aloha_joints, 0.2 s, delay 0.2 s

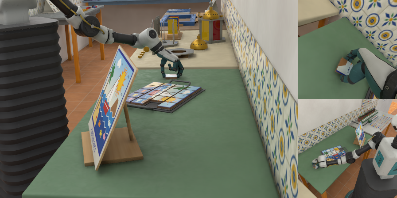R joints 35 5 39 -25 -48 51, 604 -342 816, 0 1 -100, 76 -65 0, 53, tips 15 12 124, 24 80 125, 6 81 126, -10 40 66, -21 39 59. Torso joints 451. Base. Camera -714 -1850 1341, 58 75 -31, 78 -62 -4
[0.618, 0.085, 0.689, -0.429, -0.830, 0.889, 0.56, 0.015, 0.012, 0.124, 0.024, 0.080, 0.125, 0.006, 0.081, 0.126, -0.010, 0.040, 0.066, -0.021, 0.039, 0.059, 0.451, 0.000, 0.000, 0.000]

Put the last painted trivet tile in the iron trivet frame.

[0.585, 0.090, 0.811, -0.393, -0.901, 0.835, 0.38, 0.016, 0.026, 0.123, 0.024, 0.072, 0.124, 0.006, 0.074, 0.123, -0.010, 0.040, 0.061, -0.020, 0.039, 0.055, 0.451, 0.000, 0.000, 0.000]
